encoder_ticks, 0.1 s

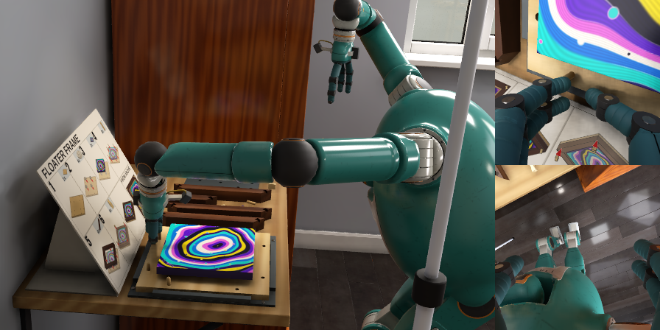R joints 146 83 -69 129 -42 101 5, 280 -177 283, 0 0 -100, -17 -99 0, 113, tips 0 -65 145, 12 64 147, -12 65 146. L joints 106 78 -89 68 -55 68 117, 616 358 46, 13 -37 -92, -32 86 -39, 14, tips 0 16 146, 12 -15 147, -12 -15 147. Torso joints 402. Base. Camera 123 1587 736, 21 -91 -36, -97 -24 5
3711,2994,1259,3521,1573,3196,2105,113,0,-65,145,12,64,147,-12,65,146,3252,2939,1032,2826,1424,2826,3375,14,0,16,146,12,-15,147,-12,-15,147,402,0,0,2048

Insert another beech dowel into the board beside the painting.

3712,2994,1260,3520,1574,3197,2106,112,0,-65,145,12,64,147,-12,65,146,3262,2940,1029,2832,1412,2833,3388,14,0,17,146,12,-13,148,-12,-14,147,402,0,0,2048
